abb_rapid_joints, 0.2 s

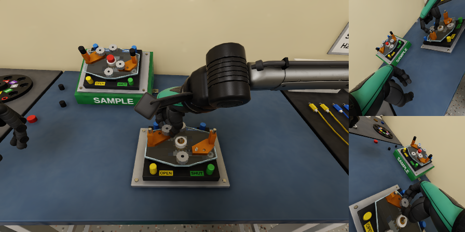R joints 115 59 -98 137 63 -71 69, 440 -100 78, 2 1 -100, 97 26 2, 18, tips 14 32 123, 24 66 125, 6 63 124, -10 41 59, -21 40 53. L joints 41 67 -11 133 82 -82 10, 428 204 109, 0 0 -100, -77 64 0, 21, tips 15 -28 125, 24 -65 126, 6 -64 126, -10 -40 66, -22 -39 60. Torso joints 180. Base. Head -16 32. Camera 176 -25 379, 69 -23 -69, -26 -96 5
T_ROB_R: MoveAbsJ [115.5,59.3,-97.5,137.2,62.6,-71.1,69.1], vmax, fine, tool0;
T_ROB_R: g_MoveTo 17.6;
T_ROB_R: Set_thumb [14.3,31.8,123.4];
T_ROB_R: Set_index [24.3,65.8,125.3];
T_ROB_R: Set_middle [5.9,63.0,124.1];
T_ROB_R: Set_ring [-10.0,40.6,58.9];
T_ROB_R: Set_little [-21.3,40.0,53.4];
T_ROB_L: MoveAbsJ [40.6,67.4,-10.7,133.3,81.8,-81.6,9.8], vmax, fine, tool0;
T_ROB_L: g_MoveTo 21.2;
T_ROB_L: Set_thumb [14.6,-28.4,124.6];
T_ROB_L: Set_index [24.0,-64.6,125.7];
T_ROB_L: Set_middle [6.2,-64.5,125.6];
T_ROB_L: Set_ring [-10.1,-40.0,66.2];
T_ROB_L: Set_little [-21.6,-38.8,59.6];
Set_torso [180.3];
Set_base [0.0,0.0,0.0];
Set_head [-15.6,31.9];

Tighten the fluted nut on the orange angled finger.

T_ROB_R: MoveAbsJ [116.5,45.2,-97.9,134.1,61.9,-94.5,103.9], vmax, fine, tool0;
T_ROB_R: g_MoveTo 3.3;
T_ROB_R: Set_thumb [17.3,41.8,120.4];
T_ROB_R: Set_index [22.3,57.8,123.3];
T_ROB_R: Set_middle [5.9,60.0,123.1];
T_ROB_R: Set_ring [-10.0,41.5,57.6];
T_ROB_R: Set_little [-21.2,40.9,52.1];
T_ROB_L: MoveAbsJ [40.4,67.4,-10.7,133.2,81.7,-81.4,9.7], vmax, fine, tool0;
T_ROB_L: g_MoveTo 21.4;
T_ROB_L: Set_thumb [14.7,-27.8,124.5];
T_ROB_L: Set_ring [-10.2,-40.2,65.6];
T_ROB_L: Set_little [-21.3,-38.8,59.7];
Set_head [-15.8,31.9];
